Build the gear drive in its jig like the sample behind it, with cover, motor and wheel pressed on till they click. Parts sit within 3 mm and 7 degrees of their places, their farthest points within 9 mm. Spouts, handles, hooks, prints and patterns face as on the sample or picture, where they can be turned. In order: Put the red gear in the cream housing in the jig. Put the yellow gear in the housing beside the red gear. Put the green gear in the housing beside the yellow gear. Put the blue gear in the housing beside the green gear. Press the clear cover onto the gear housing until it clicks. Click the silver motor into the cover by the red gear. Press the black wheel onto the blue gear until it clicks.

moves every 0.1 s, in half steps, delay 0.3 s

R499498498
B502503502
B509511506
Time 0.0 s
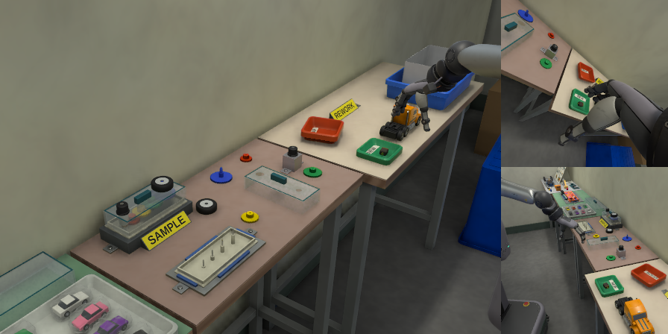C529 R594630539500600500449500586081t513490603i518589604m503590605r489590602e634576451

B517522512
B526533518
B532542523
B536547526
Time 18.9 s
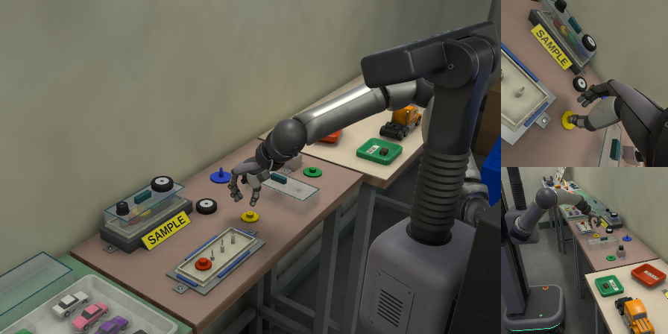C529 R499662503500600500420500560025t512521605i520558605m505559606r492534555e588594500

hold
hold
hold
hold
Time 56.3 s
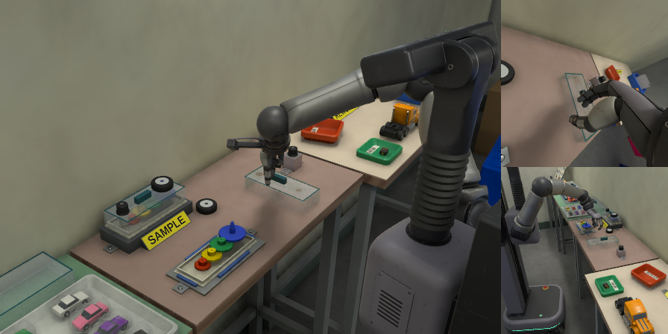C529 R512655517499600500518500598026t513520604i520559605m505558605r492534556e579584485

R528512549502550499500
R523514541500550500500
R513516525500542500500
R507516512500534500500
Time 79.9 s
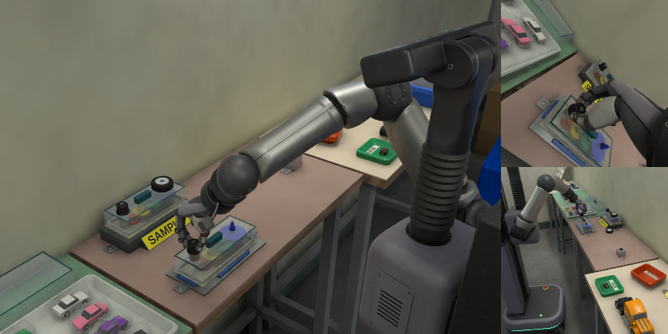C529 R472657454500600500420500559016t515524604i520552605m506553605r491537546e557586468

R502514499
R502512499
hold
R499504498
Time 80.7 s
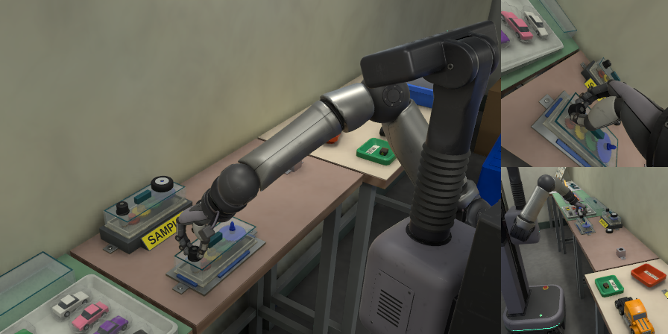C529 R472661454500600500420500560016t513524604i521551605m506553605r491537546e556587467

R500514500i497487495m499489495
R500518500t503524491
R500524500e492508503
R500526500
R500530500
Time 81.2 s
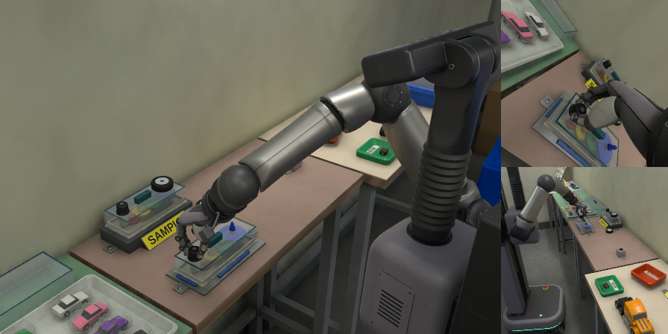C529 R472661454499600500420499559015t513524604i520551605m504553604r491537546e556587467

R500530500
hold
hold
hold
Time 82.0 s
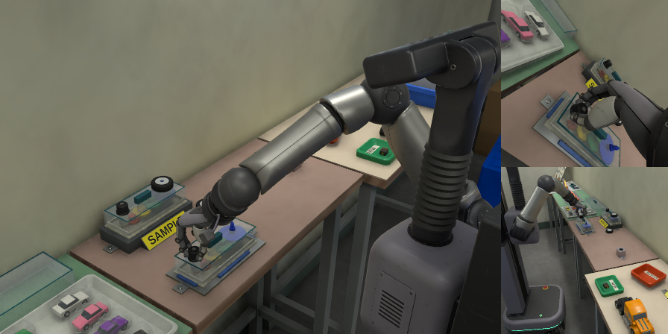C529 R472662454498600500420499560015t514524604i520550605m504552603r491537546e555588467

R502540499
hold
hold
R502528499
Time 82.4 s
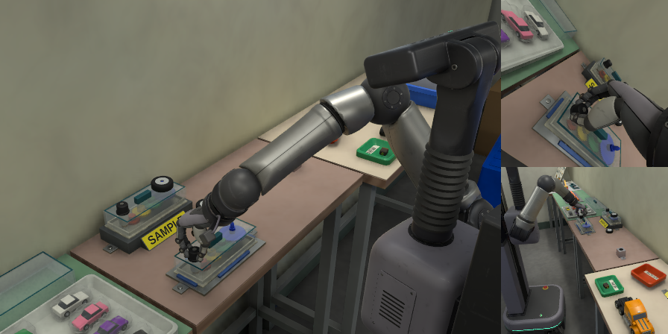C529 R472662454498600500420498559015t514523604i520549605m504552602r491537546e555587467

R502518499t501519494i498492497m500493499
R502508499t500507498i499497499m500497499
R502498499t500499500i500501500m500501500
Rt500498500i500502500m500502500
R500498500t500497500i500503500m500503500
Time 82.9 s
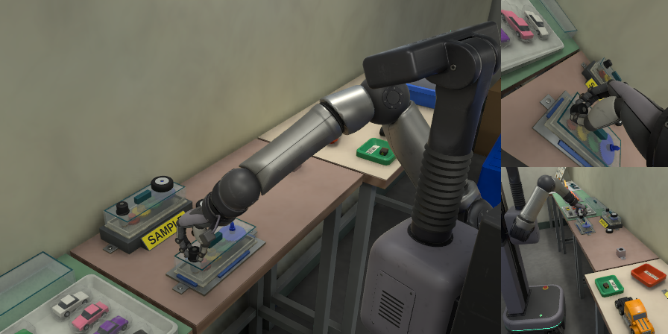C529 R472662454499600500420499559016t514523604i520550605m504553603r491537546e555587467

Rt500496500i500504500m500504500
R500498500t500494500i500511500m501509501r500499504
Rt499496500m501507502r500497505
Ri500506500m501504502r500498506
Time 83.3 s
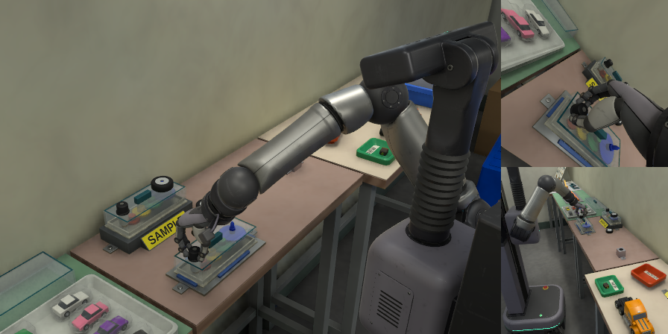C529 R472662454500600500420500559022t514520604i520554605m504556603r491537546e556587467

Rr500499505
Rr500500504
hold
hold
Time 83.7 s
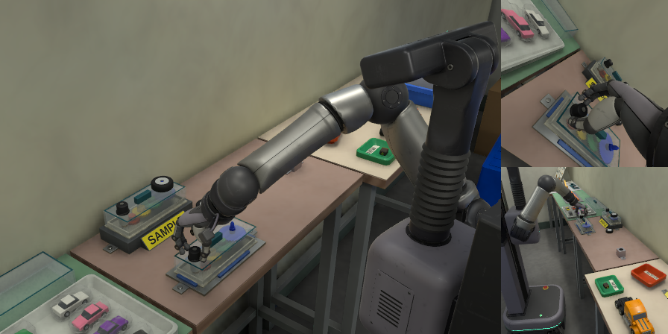C529 R472662454500600500420500559034t513516604i520562605m505563605r491534553e556587467

R501500502
hold
hold
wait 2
R501488497t500491500i500509500m500509500
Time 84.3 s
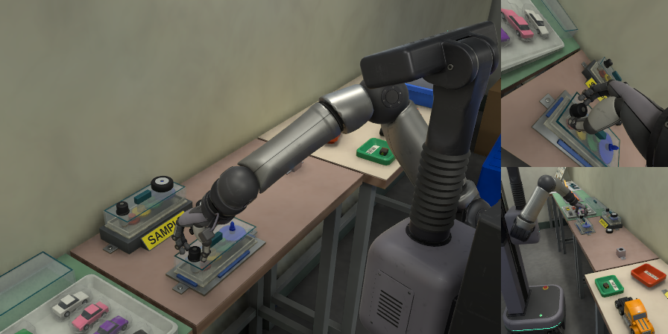C529 R472662454500600500420500559034t513516604i520562605m505562605r491534555e556587467

R501474502t500486500i500515500m500515500
R501456515500502500500
R502448535t500492500e521494529
R503446567500504500500e527498545
R504450599
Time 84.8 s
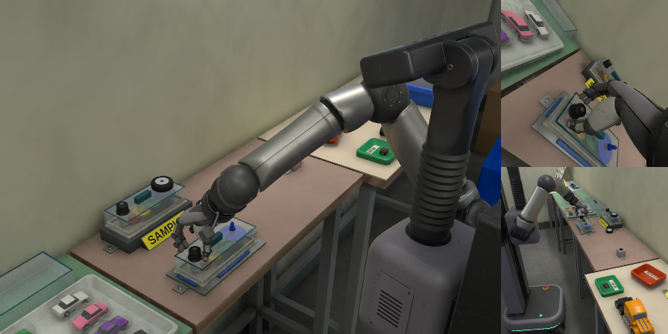C529 R472659455500600500420500560057t513505604i520575605m505575605r491534555e557587468

R505456619500504500500
R505462630500504500500
R505466632
R506470634502504499500e526524561
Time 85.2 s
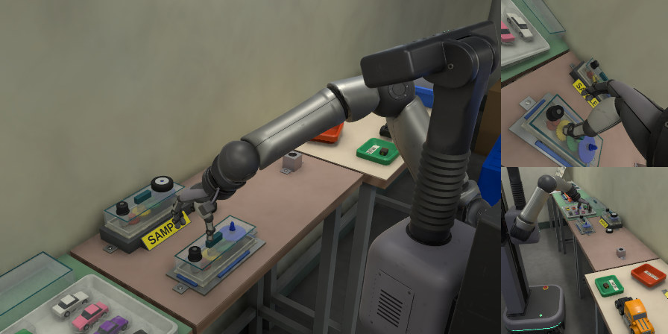C529 R473650468500600500421500561063t513501604i520577605m505577605r491534555e562586476

R507476636502504499500
R507486636
R505510632500504500500
R505538619500504500500
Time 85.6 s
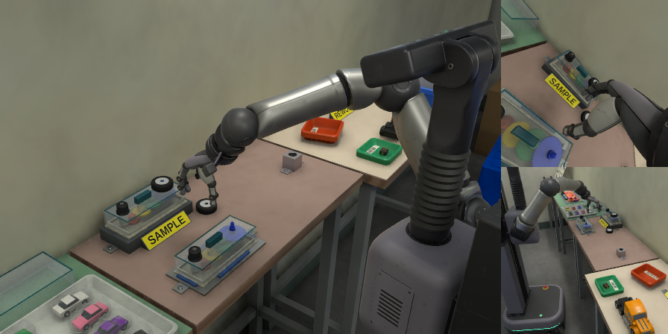C529 R473646487500600500422500562063t513501604i520577605m505577605r491534555e566590486

R504572592500504500500
R503596561e490538531
R501600532503504501500e487532522
R500590511
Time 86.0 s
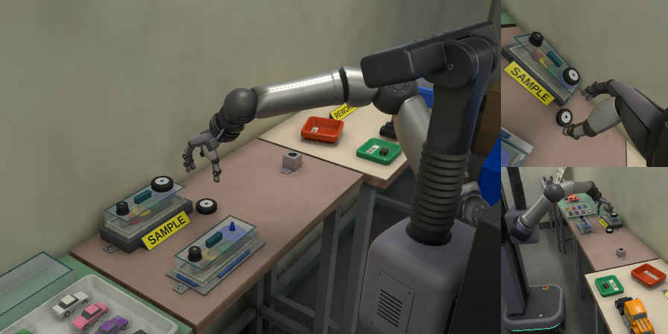C529 R474648508500600499423501564063t513501604i520577605m505577605r491534555e567596493

R500570500500504500500
R501550497
R501528497500502500500
hold
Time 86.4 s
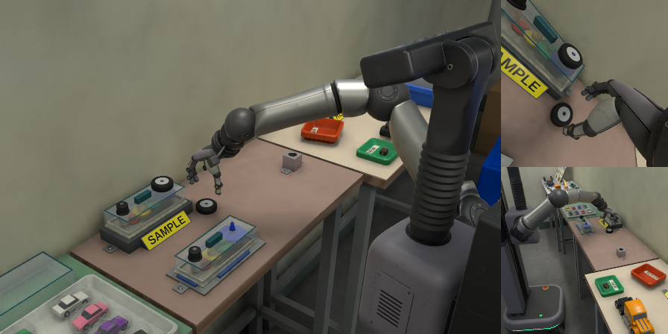C529 R474665514500600500425500566063t513501604i520577605m505577605r491534555e565600496

hold
hold
hold
hold
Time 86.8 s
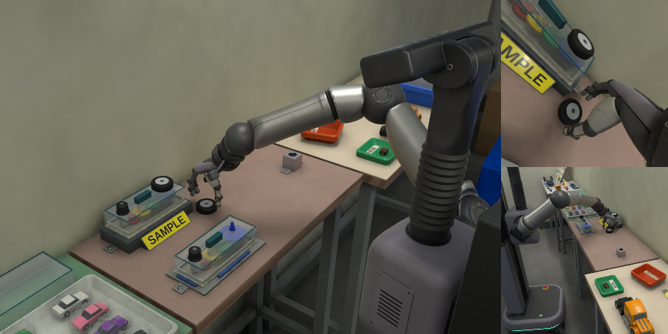C529 R474668514500600500425500566063t513501604i520577605m505577605r491534555e564601496

hold
hold
R499498496
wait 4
R502504499
R502512499
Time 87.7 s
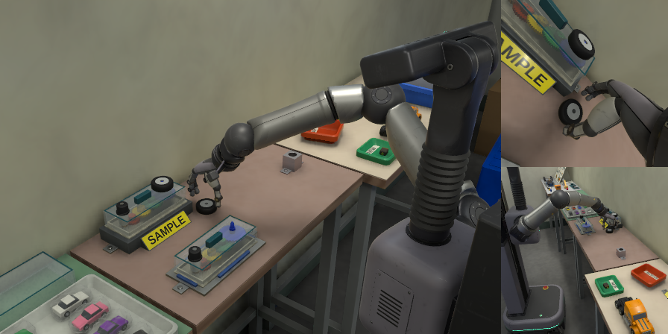C529 R474668514500600500425500566063t513501604i520577605m505577605r491534555e564601496

R502518499
R499522498
R499520498
R499518498
hold
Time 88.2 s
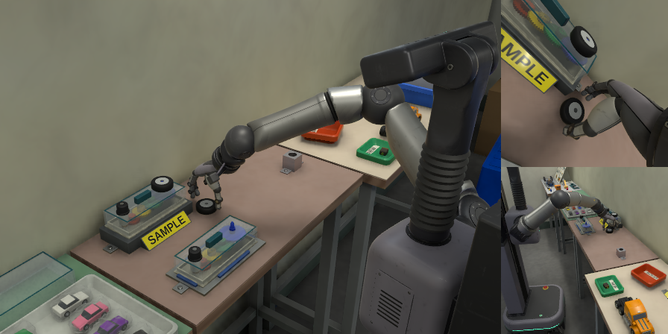C529 R474671514500600500425500566063t513501604i520577605m505577605r491534555e563601496

hold
hold
Rt500505500i500494500m500496500
Rt500506500m500495500
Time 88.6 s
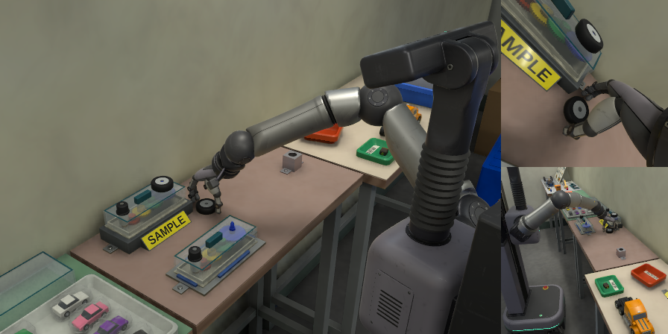C529 R474673514500600500425500566063t513501604i520577605m505577605r491534555e563602496

Rt500506500i500494500m500495500
Rt500505500i500494500m500495500
Rt500505500i500494500m500495500
Rt500505500i500495500m500495500
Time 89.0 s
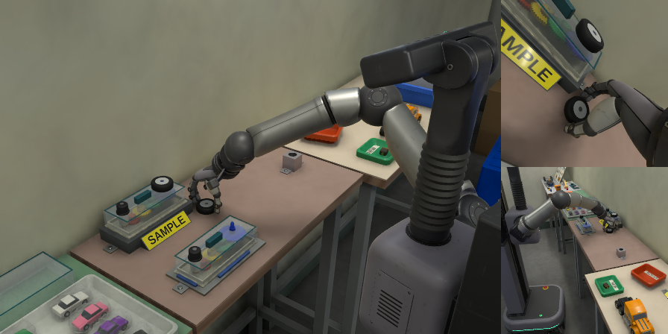C529 R474673514500600500425500566053t513506604i520571605m505573605r491534555e563602496

Rt500500501i499500500m500495500
Rm500495500
Rt500506500i499497500m500499500
Rt501519498i500492500m500495499r500500498
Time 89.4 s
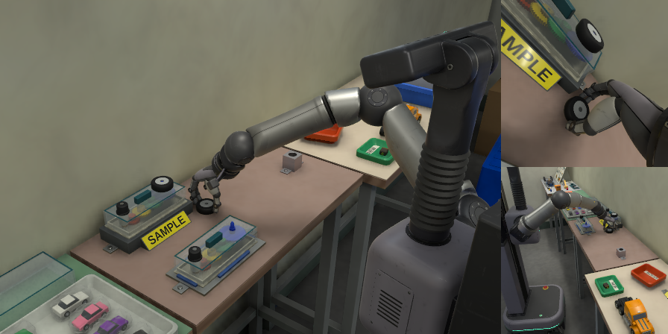C529 R474673514500600500425500566046t513509605i520568605m505568605r491534555e563602496

Rt502529494i499487499m500491498
Rt502528493i499486498m500488497r500500498
Rt502528493i498484497m500486496r500500498
Rr500500498
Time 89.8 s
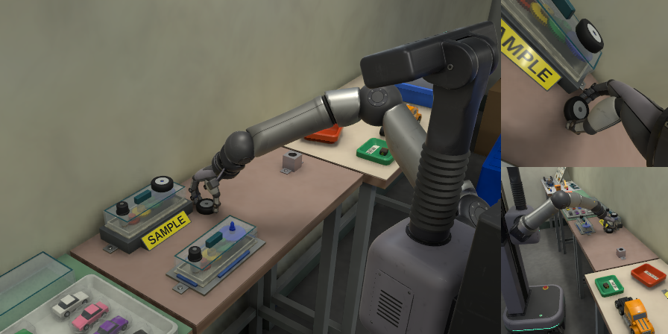C529 R474673514500600500425500566043t513512605i520567606m505567605r491534553e563602496

Rr500500498
Rr500500498
hold
Rr500501498
hold
R501492497
R501480497r500501498
R501460497
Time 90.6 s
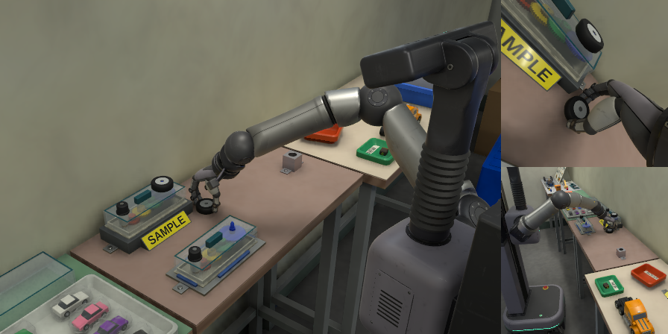C529 R474673514500600500425500566042t513512605i520567605m505567605r491535550e563602496

R499440498500498500500
R502418493500496500500e523482500
R507396485500496500500e530474495
R516392462500496500500e536464487
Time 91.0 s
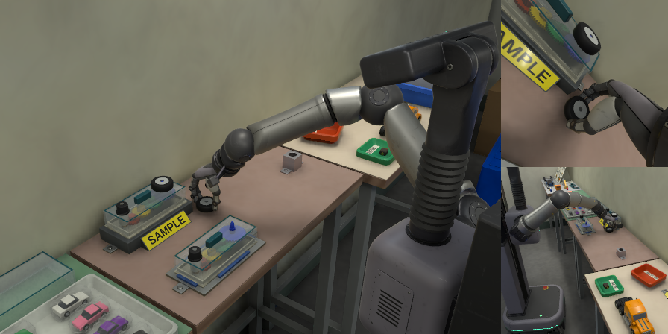C529 R474670514500600500425500566042t513512605i520567605m505567605r491536548e564600496

R529406434500494500500e541454477
R541436407e545450471
R547468389500494500500e543450465
R551494384e538454463
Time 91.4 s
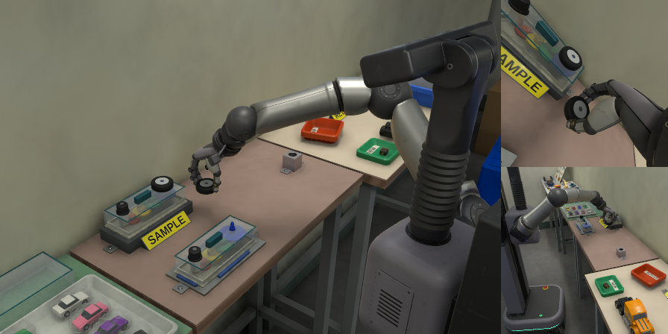C529 R476654511500600500424500565042t513512605i520567605m505567605r491536547e569595494

R551510384500496500500e531460461
R548520393499496498500e523468464
R541524407499494498500e516474469
R531528432e506484476
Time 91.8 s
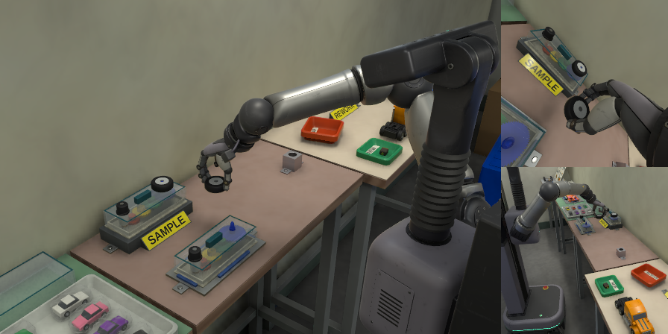C529 R483649494499600500422500562042t513512605i520567605m505567605r491536547e576587488

R519528457500496500500
R509524478
hold
hold
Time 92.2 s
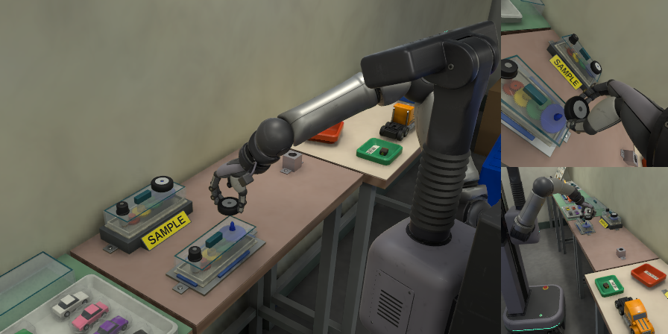C529 R490653479500600500420500560042t513512605i520567605m505567605r491536547e578584484

hold
hold
hold
hold
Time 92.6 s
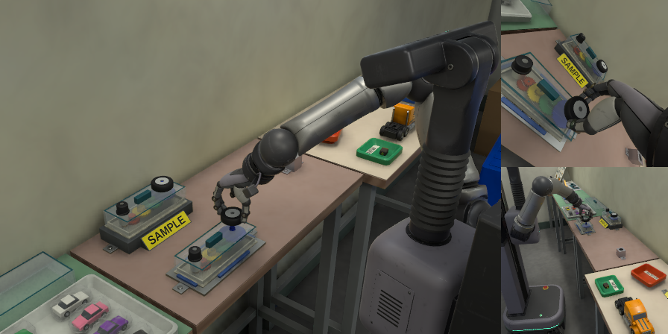C529 R490655478500600500420500560042t513512605i520567605m505567605r491536547e577584483

R500500500
R500504500
R500506500
R500508500
R499508498
R499510498
R499512498
R500512500
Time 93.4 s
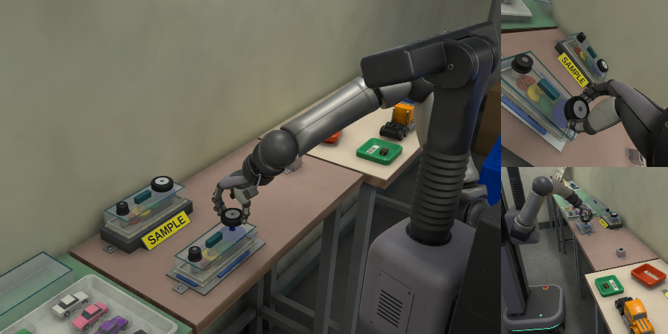C529 R490657478500600500420500560042t513512605i520567605m505567605r491536547e577584483

R500512500
R500512500
R499510498
R499508498
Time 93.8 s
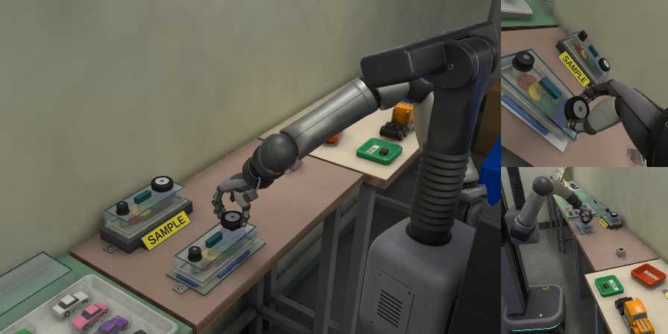C529 R490659478500600500420500560042t513512605i520567605m505567605r491536547e576584483

R499506498
hold
hold
hold
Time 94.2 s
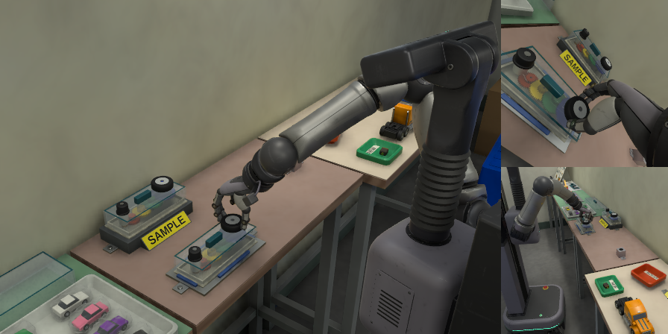C529 R490660478500600500420500560042t513512605i520567605m505567605r491536547e576584483

R499506498t504535489i498480496m500483496
R499510498t504537488i498479495m500482495
R500514500
R500518500
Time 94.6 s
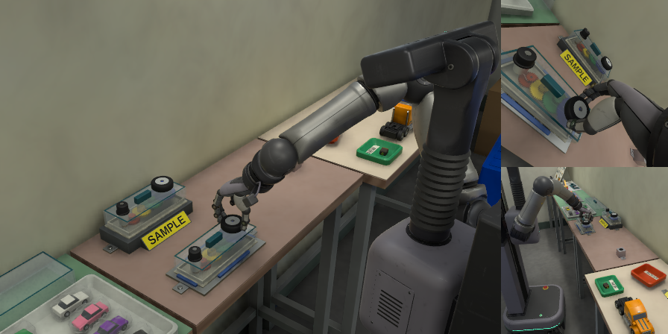C529 R490660478500600500420500560042t513512605i520567605m505567605r491536547e575584483

R500524500
R500528500
R500530500
R500530500
